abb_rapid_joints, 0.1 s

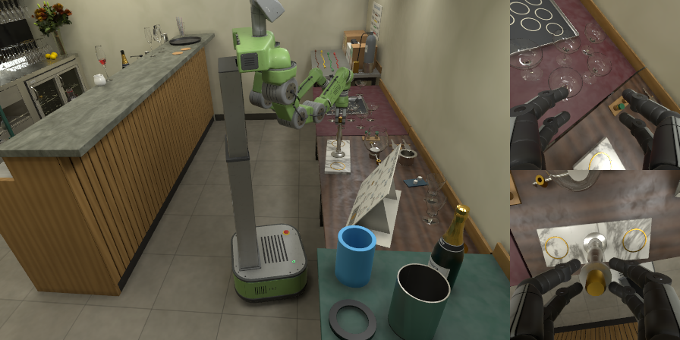R joints -43 29 36 50 64 -153 -140, 476 175 237, 0 0 -100, -38 -93 0, 36, tips 18 -26 146, 18 26 146, -18 26 146, -18 -26 146. L joints 37 -17 65 68 41 -87 124, 565 478 251, 68 18 -71, 56 -75 35, 70, tips 18 43 147, 18 -43 147, -18 -43 147, -18 43 147. Torso joints 754. Base. Camera -113 -1488 1022, 4 85 -53, 99 -10 -7
T_ROB_R: MoveAbsJ [-43.2,28.7,36.3,49.8,64.4,-152.9,-140.3], vmax, fine, tool0;
T_ROB_R: g_MoveTo 35.7;
T_ROB_R: Set_thumb [18.1,-25.7,146.0];
T_ROB_R: Set_index [18.4,26.0,146.2];
T_ROB_R: Set_middle [-18.4,26.3,146.2];
T_ROB_R: Set_ring [-18.4,-25.7,146.4];
T_ROB_L: MoveAbsJ [36.7,-17.5,64.9,67.9,41.1,-86.7,124.2], vmax, fine, tool0;
T_ROB_L: g_MoveTo 70.0;
T_ROB_L: Set_thumb [18.4,43.2,146.8];
T_ROB_L: Set_index [18.4,-42.8,146.8];
T_ROB_L: Set_middle [-18.4,-42.8,146.8];
T_ROB_L: Set_ring [-18.4,42.8,146.8];
Set_torso [754.2];
Set_base [0.0,0.0,0.0];

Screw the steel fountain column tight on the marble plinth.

T_ROB_R: MoveAbsJ [-43.2,28.7,36.3,49.8,64.4,-152.9,-140.2], vmax, fine, tool0;
T_ROB_R: g_MoveTo 29.0;
T_ROB_R: Set_thumb [18.2,-22.3,146.0];
T_ROB_R: Set_index [18.4,22.1,146.2];
T_ROB_R: Set_middle [-18.4,22.4,146.2];
T_ROB_R: Set_ring [-18.4,-21.4,146.4];
T_ROB_L: g_MoveTo 70.5;
T_ROB_L: Set_thumb [18.4,43.9,147.1];
T_ROB_L: Set_index [18.4,-43.1,146.9];
T_ROB_L: Set_middle [-18.4,-43.1,146.9];
T_ROB_L: Set_ring [-18.4,43.1,146.9];
Set_base [0.0,0.2,0.0];
